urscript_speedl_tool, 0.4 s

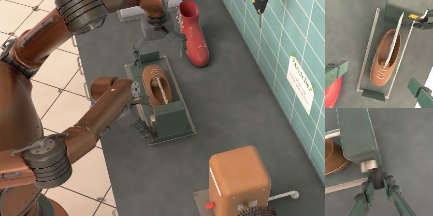R -143 1421 1097, 36 93 10, 26 0 -96, 22. L -84 1288 1298, 0 100 0, -96 0 -27, 138. Camera 1478, -5 76 64, 100 6 0

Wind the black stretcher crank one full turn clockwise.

speedl(in_tool([-0.001, 0.000, -0.003, 0.00, 0.00, 0.00]), a=5) # right
rq_move(219) # right
speedl(in_tool([0.002, 0.000, 0.001, 0.00, 0.00, 0.00]), a=5) # left
rq_move(0) # left
